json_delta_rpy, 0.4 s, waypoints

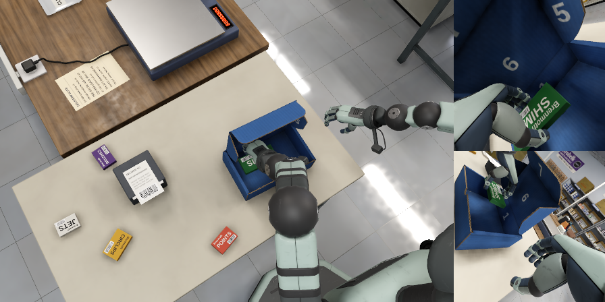R 512 -209 129, 14 10 -98, 79 58 18, 38, tips 12 14 104, 18 65 105, 3 65 105, -10 65 102. L 536 36 91, -1 -1 -100, -100 -1 1, 47, tips 12 -10 104, 18 -69 106, 3 -70 105, -11 -71 102. Base. Camera 211 340 1210, 32 -19 -93, -45 -89 3

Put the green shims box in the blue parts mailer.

{"right": {"position": {"x": -0.5, "y": -0.5, "z": 0.1}, "rotation": {"roll": -0.1, "pitch": -0.1, "yaw": 0.1}, "thumb": {"thumb_x": -0.2, "thumb_y": 0.0, "thumb_z": -0.1}, "index": {"index_x": 0.0, "index_y": 0.1, "index_z": 0.0}, "middle": {"middle_x": 0.0, "middle_y": 0.1, "middle_z": 0.0}, "ring": {"ring_x": 0.0, "ring_y": 0.1, "ring_z": 0.0}}, "left": {"position": {"x": 1.4, "y": -0.4, "z": -58.3}, "rotation": {"roll": 0.1, "pitch": -0.2, "yaw": 0.0}, "grip": 0.41, "thumb": {"thumb_x": -0.1, "thumb_y": -11.3, "thumb_z": -1.4}, "index": {"index_x": -0.6, "index_y": 7.3, "index_z": -1.1}, "middle": {"middle_x": 0.1, "middle_y": 2.1, "middle_z": -0.2}, "ring": {"ring_x": 0.1, "ring_y": 0.0, "ring_z": 0.2}}}
